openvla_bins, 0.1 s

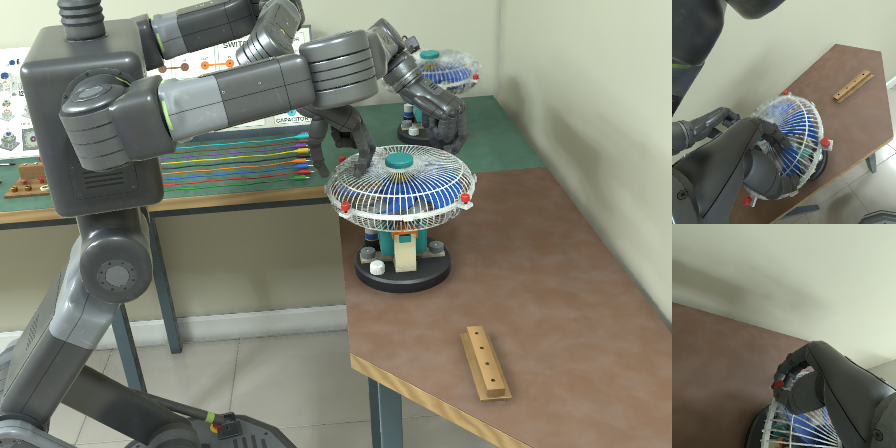R 201 -138 1293, 13 88 45, 88 10 -47, 5, tips 15 36 124, 24 56 125, 6 55 125, -10 43 56, -22 42 51. L 9 -91 1169, 8 88 47, -100 5 9, 41, tips 15 -19 125, 24 -74 125, 6 -75 126, -10 -40 66, -21 -39 60. Camera 688, -7 -88 -47

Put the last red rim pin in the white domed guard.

128 127 127 128 128 128 0 127 123 130 129 131 129 128 130 129 128 128 128 128 128 128 127 126 127 127 126 128 106 128 126 127 128 128 128 128 132 127 128 128 128 128 128 128
